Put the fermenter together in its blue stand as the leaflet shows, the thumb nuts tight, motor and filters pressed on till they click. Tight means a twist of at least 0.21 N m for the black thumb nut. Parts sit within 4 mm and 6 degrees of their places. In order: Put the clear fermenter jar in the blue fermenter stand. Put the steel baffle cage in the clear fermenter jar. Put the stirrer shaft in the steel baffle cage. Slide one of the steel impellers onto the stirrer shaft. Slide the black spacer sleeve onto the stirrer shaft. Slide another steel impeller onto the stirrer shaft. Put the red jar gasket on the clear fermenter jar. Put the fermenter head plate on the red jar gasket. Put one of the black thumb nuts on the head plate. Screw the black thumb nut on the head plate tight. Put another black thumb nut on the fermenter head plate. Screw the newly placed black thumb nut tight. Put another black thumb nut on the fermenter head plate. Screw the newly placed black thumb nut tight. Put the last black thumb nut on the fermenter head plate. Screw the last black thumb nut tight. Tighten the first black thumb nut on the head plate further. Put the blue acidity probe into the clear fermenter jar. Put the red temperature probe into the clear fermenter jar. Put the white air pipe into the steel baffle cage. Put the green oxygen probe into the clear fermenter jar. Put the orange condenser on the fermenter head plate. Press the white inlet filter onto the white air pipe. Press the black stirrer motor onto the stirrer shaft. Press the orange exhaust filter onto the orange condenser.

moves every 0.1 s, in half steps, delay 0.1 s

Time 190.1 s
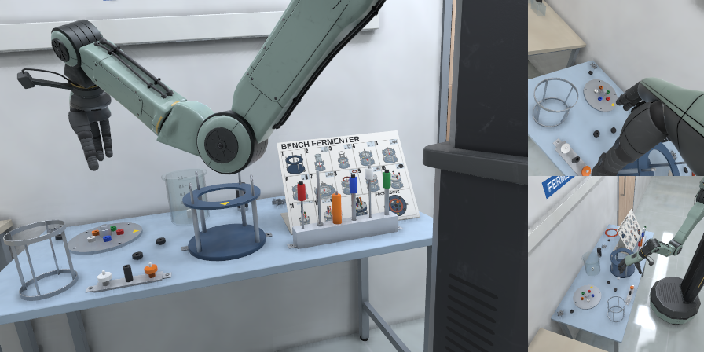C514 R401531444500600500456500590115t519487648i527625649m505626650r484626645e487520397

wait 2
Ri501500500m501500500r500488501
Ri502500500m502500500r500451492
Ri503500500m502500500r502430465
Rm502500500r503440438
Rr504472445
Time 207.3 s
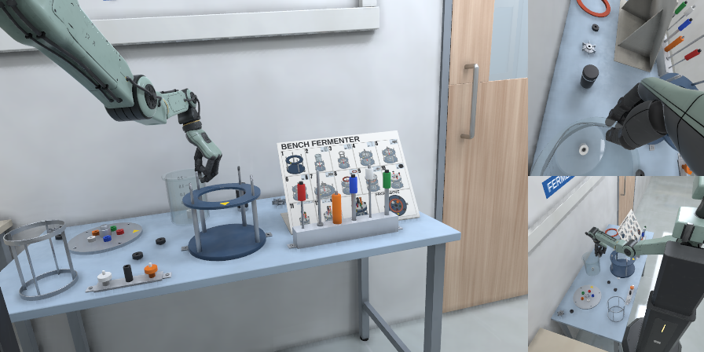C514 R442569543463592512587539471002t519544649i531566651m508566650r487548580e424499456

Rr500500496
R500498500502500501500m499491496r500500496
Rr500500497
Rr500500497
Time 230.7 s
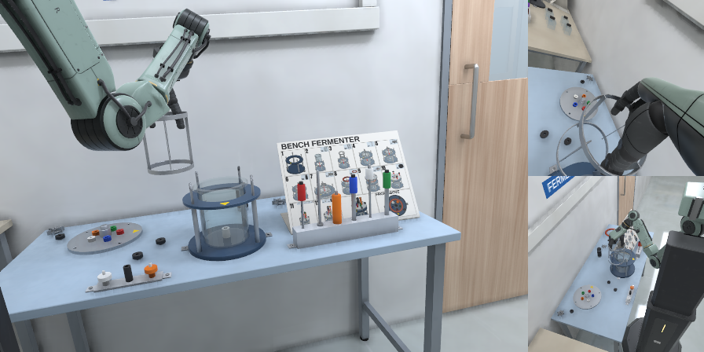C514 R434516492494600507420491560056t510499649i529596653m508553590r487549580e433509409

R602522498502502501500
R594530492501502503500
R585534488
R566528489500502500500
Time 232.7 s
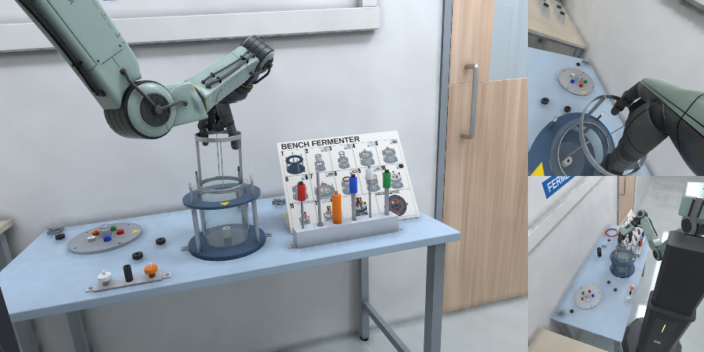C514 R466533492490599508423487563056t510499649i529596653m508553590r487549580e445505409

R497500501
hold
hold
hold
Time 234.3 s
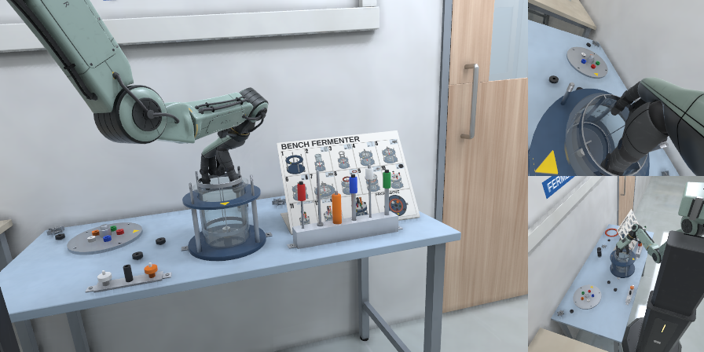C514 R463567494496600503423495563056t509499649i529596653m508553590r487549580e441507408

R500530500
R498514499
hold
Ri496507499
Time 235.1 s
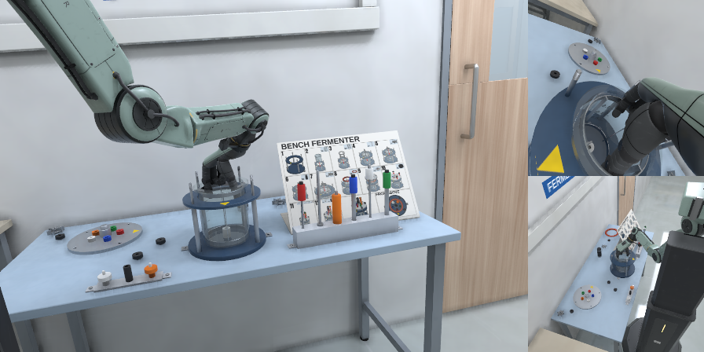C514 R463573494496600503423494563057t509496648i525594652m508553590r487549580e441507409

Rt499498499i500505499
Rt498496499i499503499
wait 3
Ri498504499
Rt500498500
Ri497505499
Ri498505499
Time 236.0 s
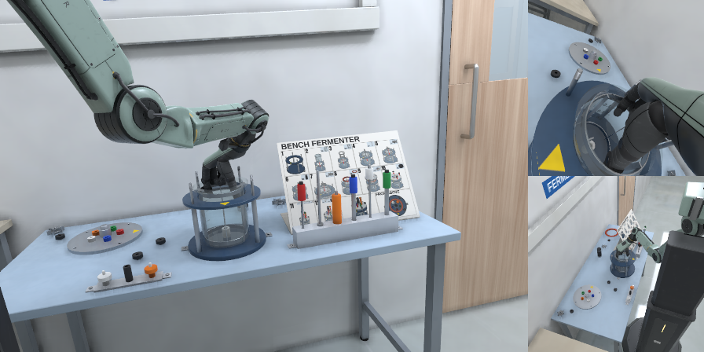C514 R463573494496600503423495563059t509496649i522596650m508553590r487549580e441507408

hold
R501496503t511496500i498500500
R501478503t511499500
R502458501t508502499
R501438498t502506499
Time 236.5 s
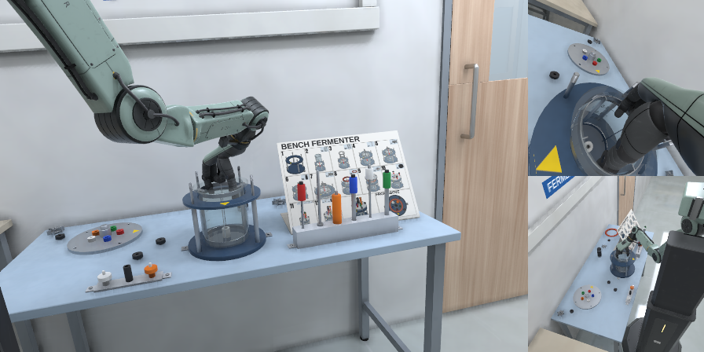C514 R464569494496600503423495563057t519497650i520595650m508553590r487549580e441507408

R501428498t500509499
R513426498500502500500t500510500
R531432494500506500500t500510500
R560456488497510501500t500506500
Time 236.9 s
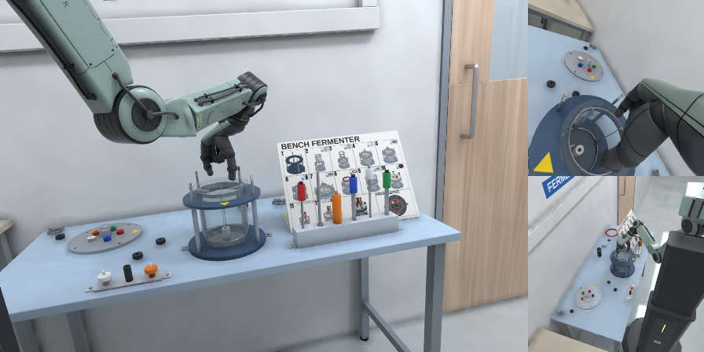C514 R465554494497600504424495564047t519508649i520596650m508553590r487549580e441507408

R585482484497514501500t500505500
R596492481498516499500t500505500
R599492480498516499500t501508500i501492500m500500499r500500499
R597492479497516498500t500501500i500500501m500499500r500499500
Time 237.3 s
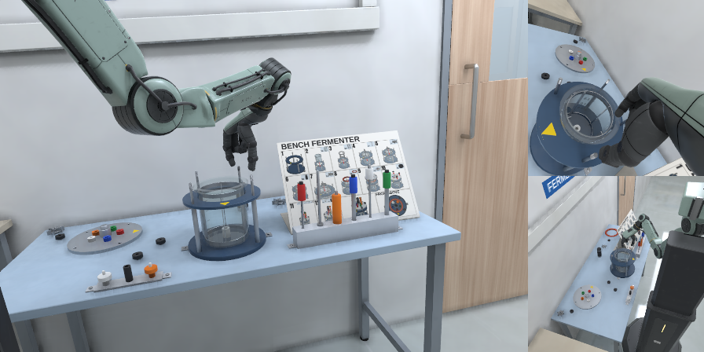C514 R484549490497600503431496572040t519515649i520595650m508553590r487549580e449504409

R596490481498516496500t500501500i500502500m500500501
R595490483499516497500m500500501
R596492481499518497500
R597492479498518496500
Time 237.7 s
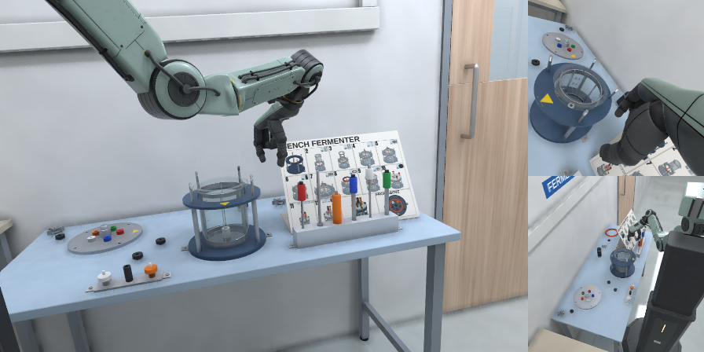C514 R506547486498600502441497580038t520517649i520596650m508552590r487548580e461498410

R594490480497516498500t500499500r500501500
R591490482497516498500
R581492484499514497500
R561494489499510497500
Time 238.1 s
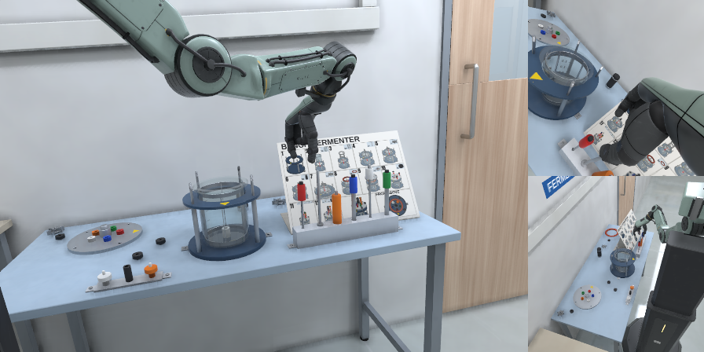C514 R526545482499600500451499587038t520516649i520596650m508552590r487549580e473489411

R542496491499508497500
R521498496
hold
hold
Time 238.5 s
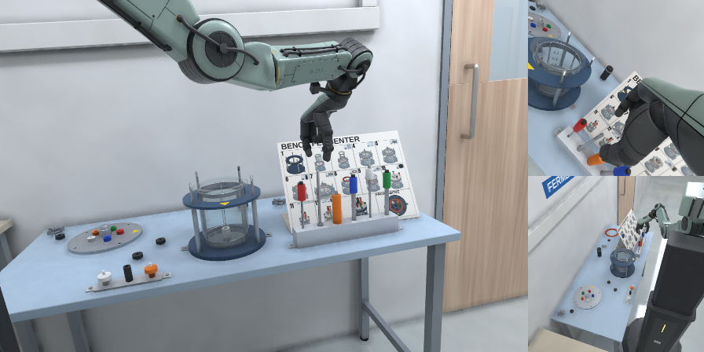C514 R534545481499600500455500589038t520516649i520596650m508552590r487549580e479483411

hold
Rt500502500i500498500
Rt500505500i500495500
Rt500509500i500492500
Rt500511500i500490500
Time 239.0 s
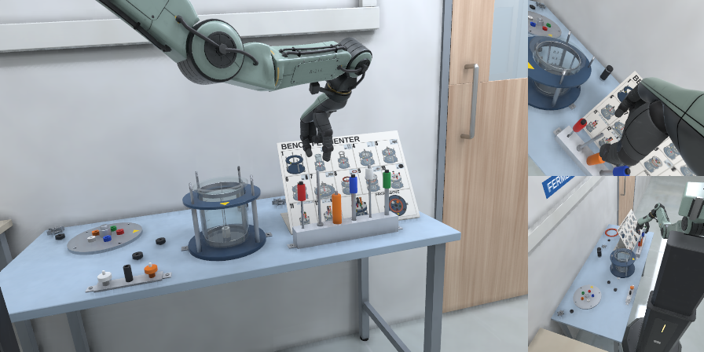C514 R534545481500600500455500589036t520518649i520594650m508552590r487549580e479483411

Rt500511500i501489500
Rt500505500i500493500
Rt500504499i500494499m500500499r500500499
Rt500499500i500499500r500499500
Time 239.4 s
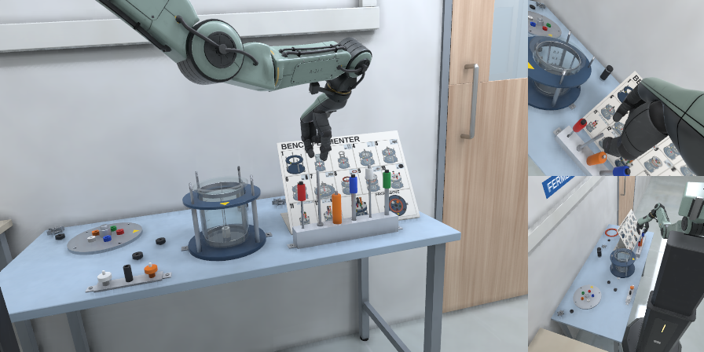C514 R534545481500600500455500589018t520530649i520582650m508552590r487549580e479483411

Rt500502500i500497500
Rt500503500i500497500
Rt501514497i502487497m500500497r500501497
Rt500501500i500499500m500500501r500501500
Rt500504499i500497499m500500501r500500499
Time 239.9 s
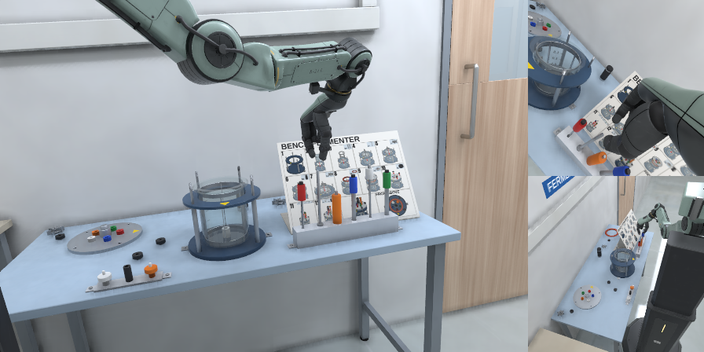C514 R534545481500600500455500589010t520535648i521576649m508552588r487548579e479483411

Rt499495502i499506502r500500502
hold
Rr500500501
Rt500499500
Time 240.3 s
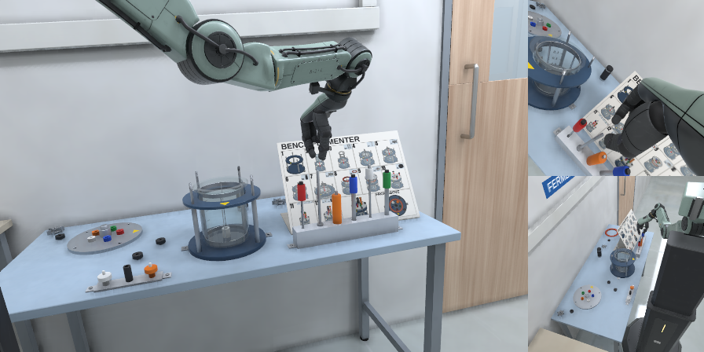C514 R534545481500600500455500589011t519535649i521578650m508552589r487549580e479483411

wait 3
R500502500
R500518500
R500536500
R498548499
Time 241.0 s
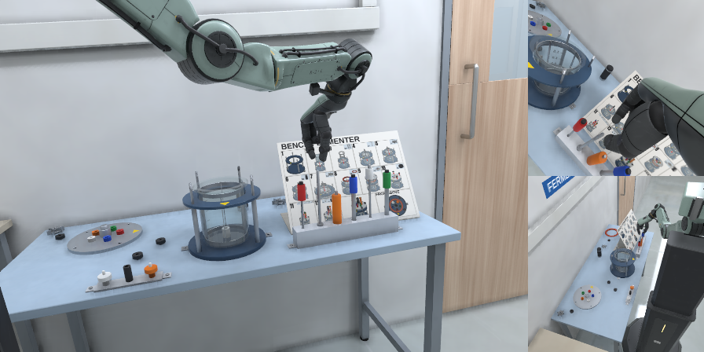C514 R534546481500600500455500589012t519534649i521578650m508552589r487549580e479483411

R500550500
R500542500
R500530500
R500516500
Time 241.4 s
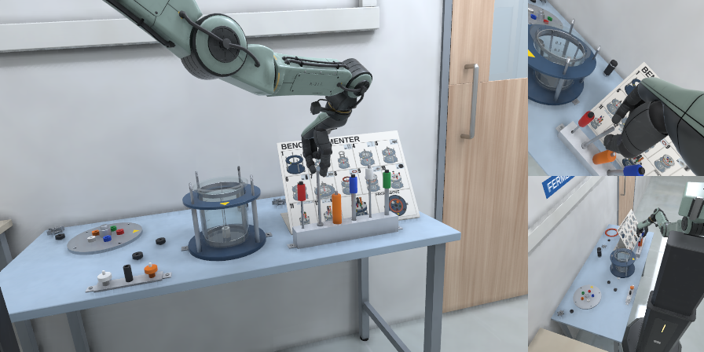C514 R534557481500600500455500589012t519534649i521578650m508552589r487549580e481481412

hold
hold
Rt500502500i500498500
Rt500505500i500494500
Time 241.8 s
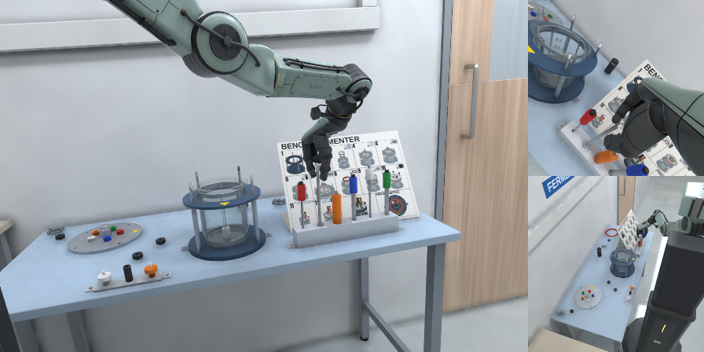C514 R534559481500600500455500589012t519534649i521578650m508552589r487549580e481480413

Rt500505500
Rt500505500i501494500
Rt500505500i501494500
Rt500504500i501494500
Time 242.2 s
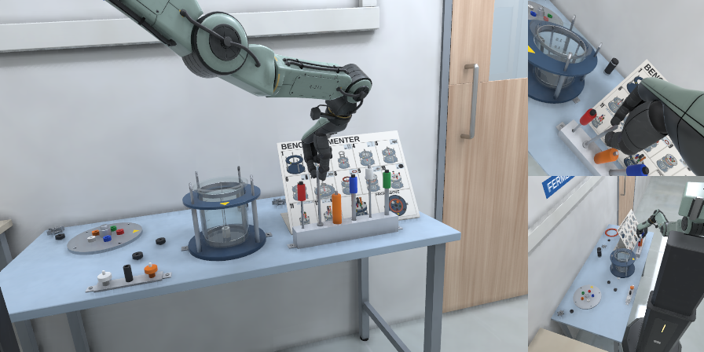C514 R534559481500600500455500589003t520540649i521572650m508552589r487549580e481481413

Rt500505500i501494500
Rt500505500i501494500
Rt500502499i500497499
Rt501507497i501492496m500500498r500500498
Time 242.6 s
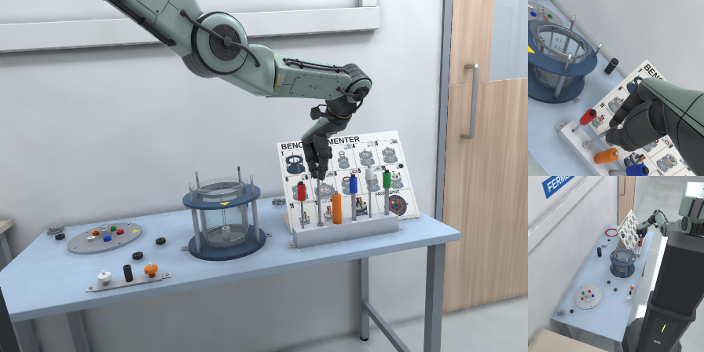C514 R534559481500600500455500589000t519543649i522567652m508552589r487549580e481481413

Rt501512495i502487494m500500496r500500496
Rt502515495i502487494
Rm500500496r500500496
Ri502486495m500500496r500500497
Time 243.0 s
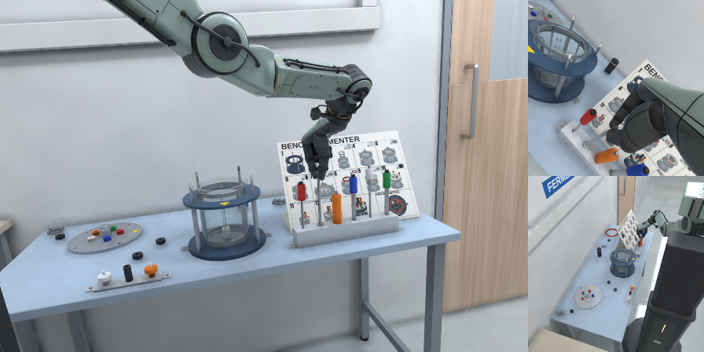C514 R534559481500600500455500589000t519544648i522565650m508552585r487549576e481481413

Rm500500496r500500497
Rm500500496r500501497
hold
Rm500500496r500501497
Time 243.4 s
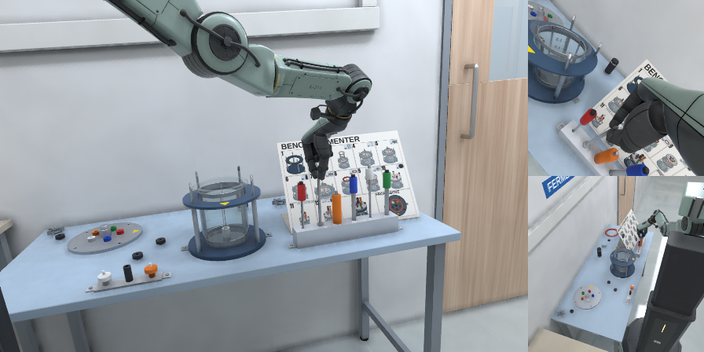C514 R534559481500600500455500589000t519544648i522565650m508552580r487549572e481481413

hold
Rm500501497r500501497
R500496500
R500484500
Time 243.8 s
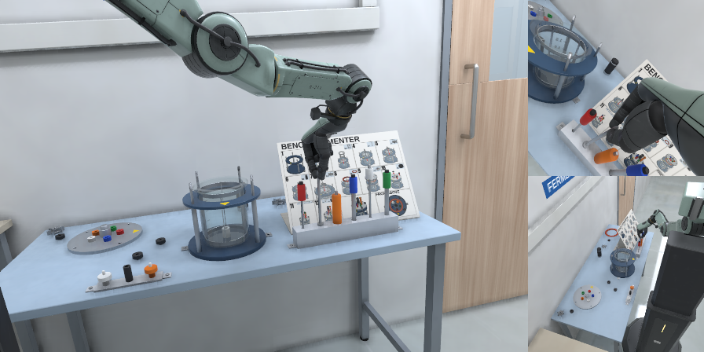C514 R534559481500600500455500589000t519544648i522565650m508553577r487550569e481481413

R501468498m500501499r500501499
R501450498
R496438502
R480438514500506500500
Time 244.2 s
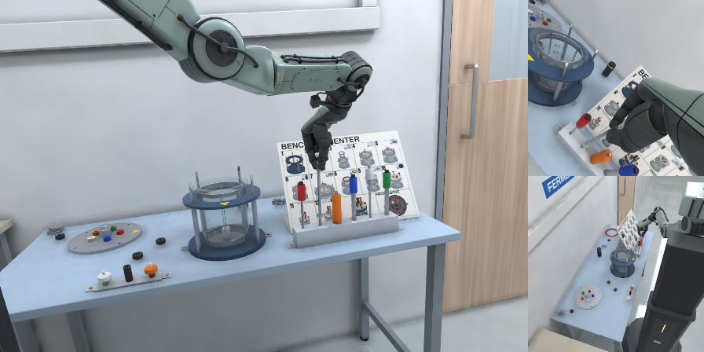C514 R534550481500600500455500589000t519544648i522565650m508554576r486551568e480483412

R466442527499512502500
R452450540499514502500
R445458549500516500500
R439462550500518500500
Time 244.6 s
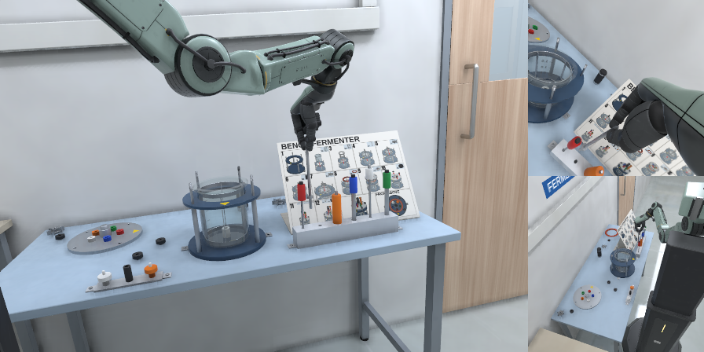C514 R526538487500600500464500593000t519544648i522565650m508554576r486551568e473489412

R441462547499520502500
R440460542499518502500
R437458538500518500500
R435454530502516501500
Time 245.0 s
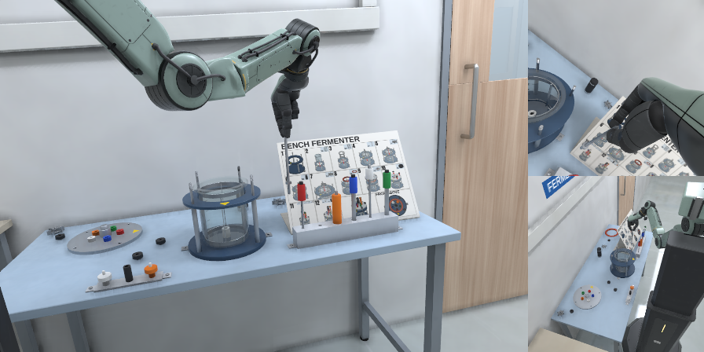C514 R513529497500600499478501597000t519544648i522565650m508554576r486551568e463494414

R434450522502516501500
R434450515500514500500t504514496
R436448512499514502500
R436448512499514502500
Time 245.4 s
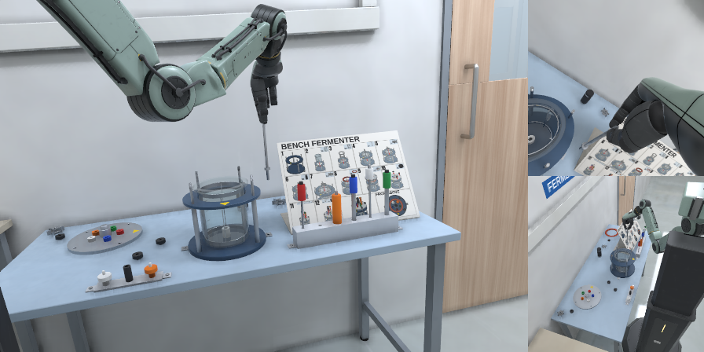C514 R498518502501600500490500599000t519544648i522566650m508554576r486551568e454499415

R433448513500514500500
R431450512500514500500
R432460507499514502500
R439496498499510502500
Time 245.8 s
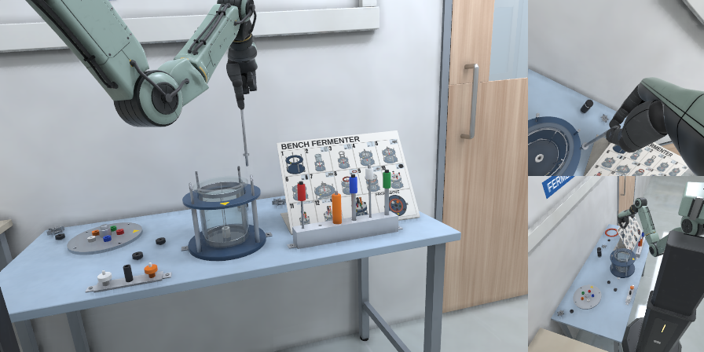C514 R483507504501600500501500600000t520544648i522566650m508554576r486551568e447501417

R447536488499506502500
R463562481
R476574477
R482580476500500500500
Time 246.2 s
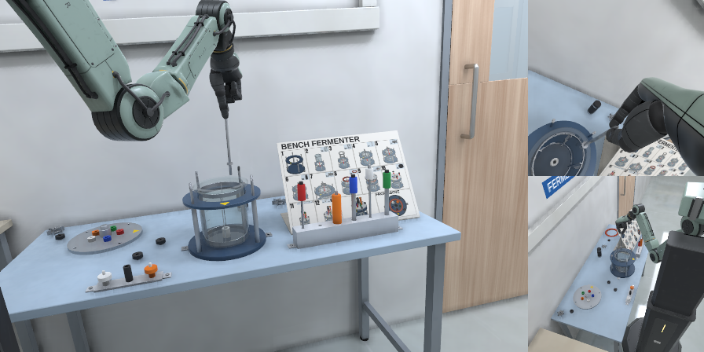C514 R472516501500600500506500600000t520544648i522566650m508554576r486551568e439506412

R481580477
R479578476
R479576476
R482570478
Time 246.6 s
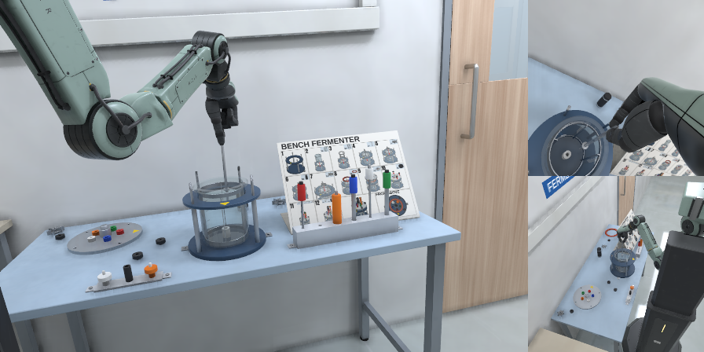C514 R468534496500600499506501600000t520544648i522566650m508554576r486551568e431512401

R485562482
R487548486
R492534491
R496516495
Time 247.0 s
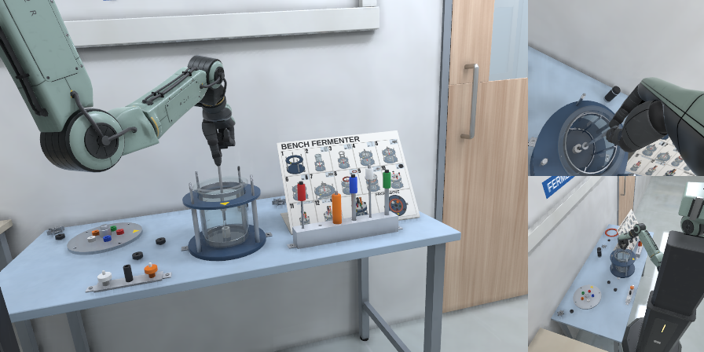C514 R465546492500600499506501600000t520544648i522566650m508554576r486551568e426515392

hold
hold
R500504500
R500506500503500499500
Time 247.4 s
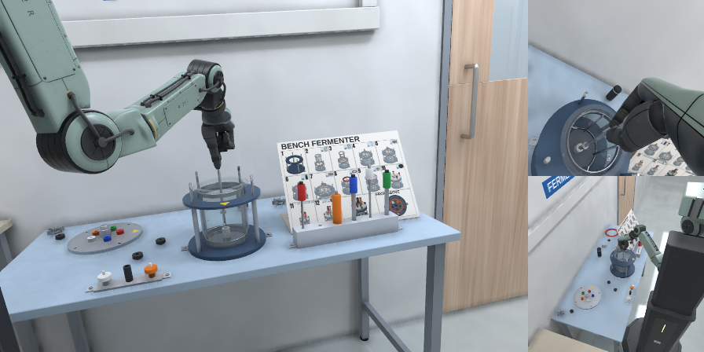C514 R465548492500600500506500600000t520544648i522566650m508554576r486551568e425515391

R500508500
R500508500
R500508500502500501500
R502506501
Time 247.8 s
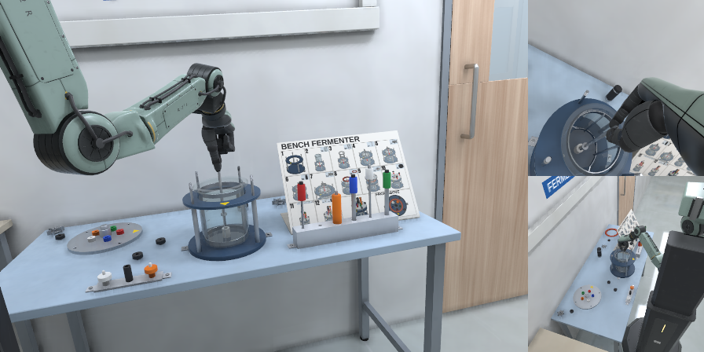C514 R465550492500600501506499600000t520544648i522566650m508554576r486551568e425515390

R502502501503502499500
hold
hold
hold
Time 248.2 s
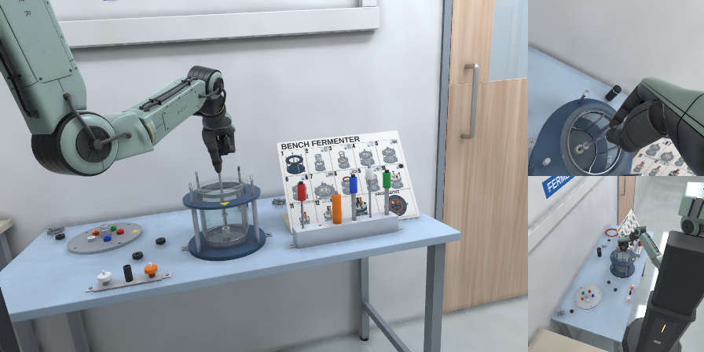C514 R465550493500600503507497600000t520544648i522566650m508554576r486551568e424515389

R500500500
hold
hold
hold
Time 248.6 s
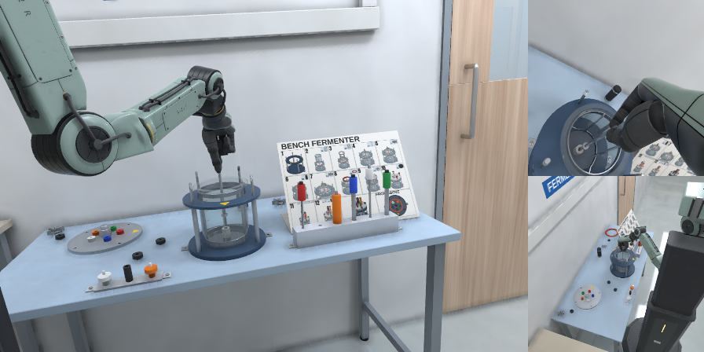C514 R465551493500600503507497600000t520544648i522566650m508554576r486551568e424515389

R498500499498498499500
hold
hold
hold
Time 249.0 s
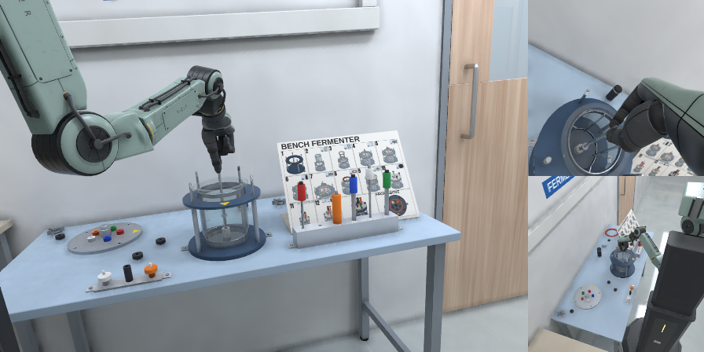C514 R465551492501600502506498600000t520544648i522566650m508554576r486551568e425515390

R500498500
R500498500502500501500
hold
hold
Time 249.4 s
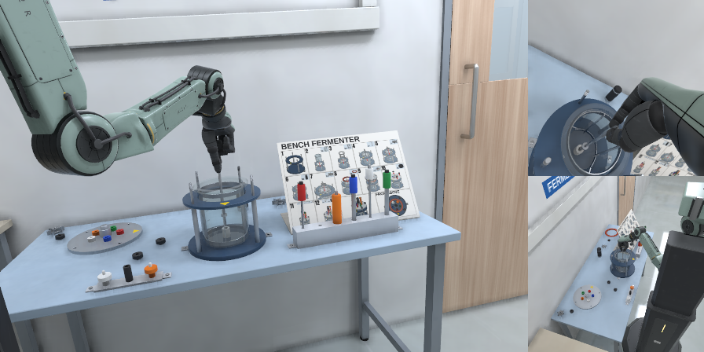C514 R465550493500600502506498600000t520544648i522566650m508554576r486551568e425515390

R500498500
hold
R500498500503500499500
hold
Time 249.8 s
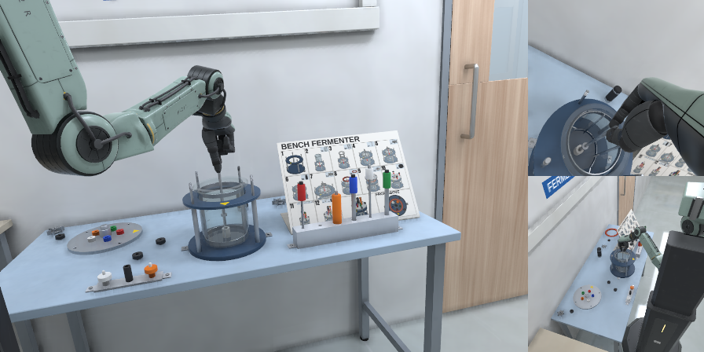C514 R465550493500600503506497600000t520544648i522566650m508554576r486551568e425515389

hold
hold
R498502499
R498506499
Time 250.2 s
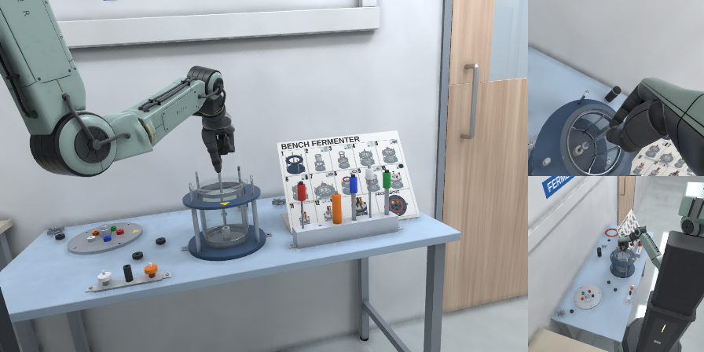C514 R465550493501600504506496600000t520544648i522566650m508554576r486551568e424515389

R499510497
R499510497
R500510500
R500510500
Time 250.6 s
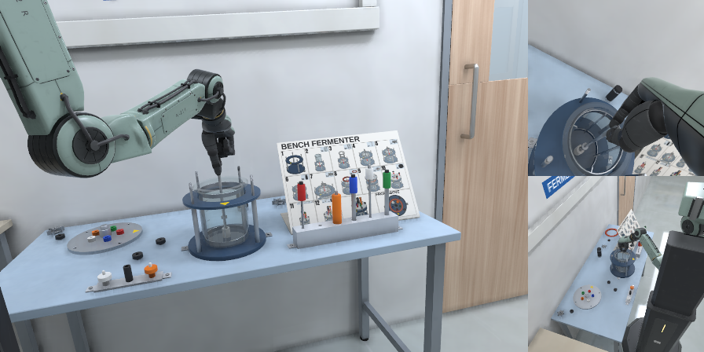C514 R465552492501600504506496600000t520544648i522566650m508554576r486551568e424516388

R500508500
hold
hold
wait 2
R500510500
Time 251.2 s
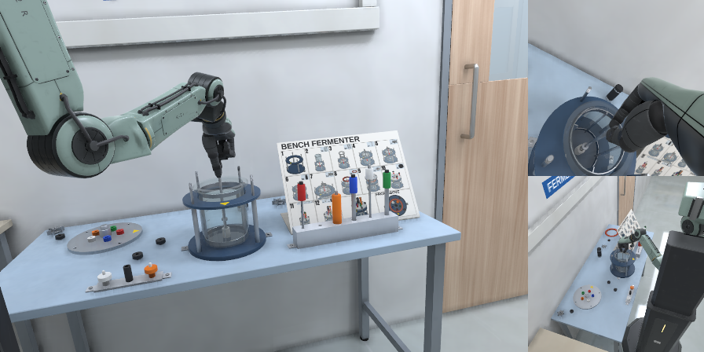C514 R465554492501600504506496600000t520544648i522566650m508554576r486551568e424516388

R500522500497500501500
R499526502
R501522503
R500512500
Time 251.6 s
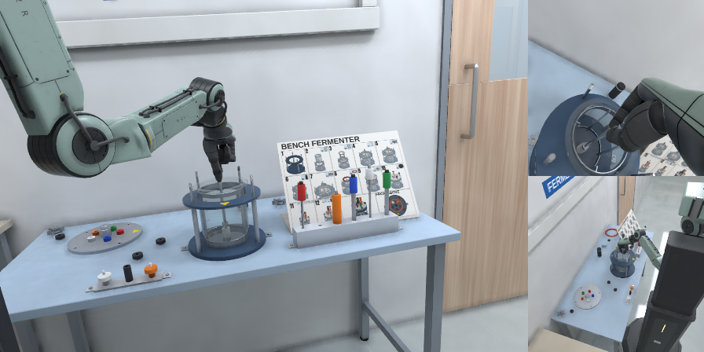C514 R465558492500600502506498600000t520544648i522566650m508554576r486551568e424516388

hold
hold
hold
Rt502509497i502489496
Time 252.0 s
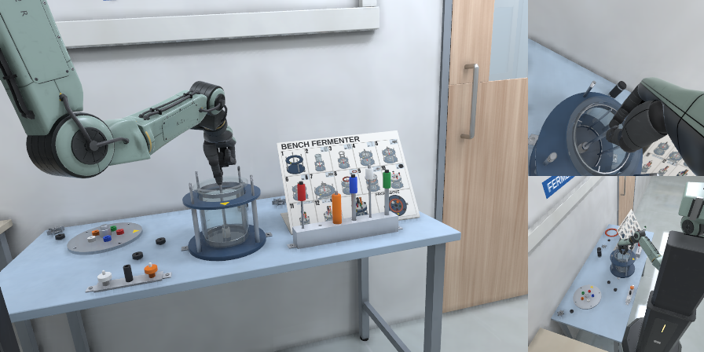C514 R465559493500600502506498600000t520544648i522566650m508554576r486551568e424516388

Rt501503499i501496499
R500502500t500499500i500501500
hold
Rt500499500
Ri499501500
Rt500497500i499503500
Rt501493500i499509499m500498503r500499503
Rt501491500i499511499m500499504r500497507
Rt500494500i499508500m500499509r500497508
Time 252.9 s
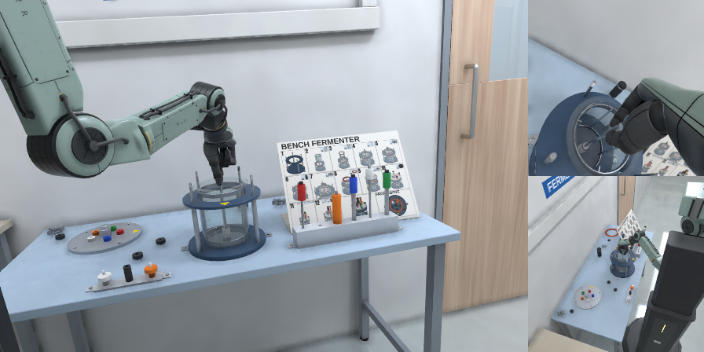C514 R465560493500600502506498600003t519540648i521570650m508554576r487551568e424516388

Rt500498500m500501506r500498507
Rm500500504r500500505
Ri500499500m500500503
Rm500500503r500500502
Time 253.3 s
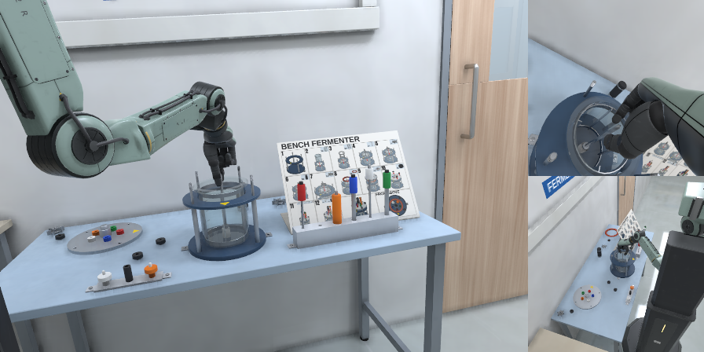C514 R465560493500600502506498600013t520534648i521579650m508553584r487548577e424516388

hold
Rm500500503
R500496500
R500478500
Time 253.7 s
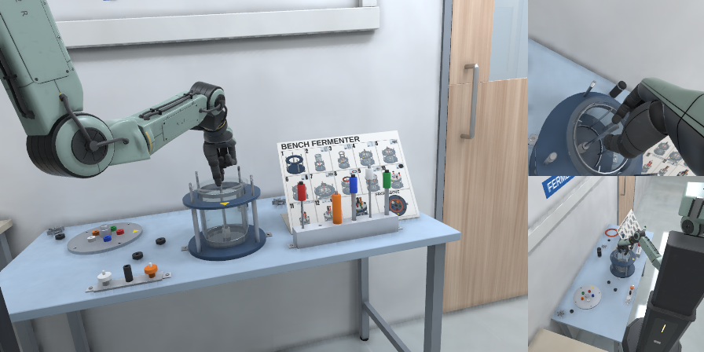C514 R465560493500600502506498600012t520534648i521578650m508553587r487548579e424516388

R497458501m500500501
R484444504500498500500
R466438508498494499500
R440448516499488497500
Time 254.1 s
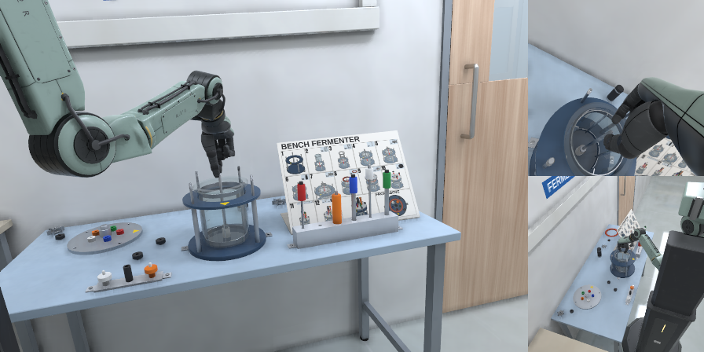C514 R463551493500600503505497600012t520534648i521578650m508553589r487548579e424515389

R416464521500484496500
R407470523499482495500
R407470523499482497500
R408472524499482497500
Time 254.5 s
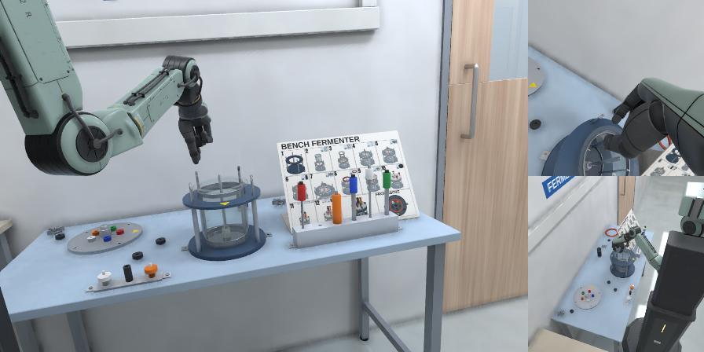C514 R447542497504600502494498600012t520534648i521578650m508553589r487548579e421515391

R408472524499482497500
R408470524499484497500
R408470524502484497500
R408470524502482497500
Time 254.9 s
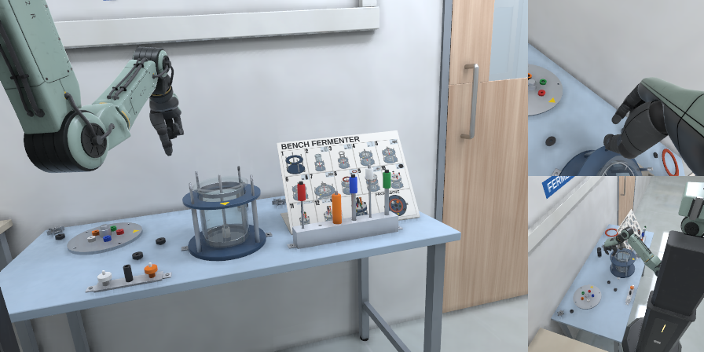C514 R426536502507600502481499598012t520534648i521578650m508553589r487548579e418515395

R409472522501482498500
R415474521499484497500
R422476520501484498500
R439480514501488498500
